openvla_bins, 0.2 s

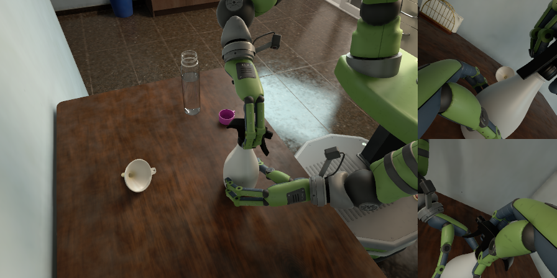R 81 -8 575, 1 86 51, 8 51 -86, 42, tips 15 12 146, 23 70 144, 6 70 144. L 89 81 655, -61 -26 75, 76 -48 45, 85, tips 15 9 145, 23 -91 144, 6 -91 144. Camera 1345, 0 -68 -73

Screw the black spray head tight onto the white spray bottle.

127 128 128 129 94 91 89 128 129 128 128 127 128 128 127 128 128 128 128 128 128 128 151 128 128 128 128 128 128 128 128 128
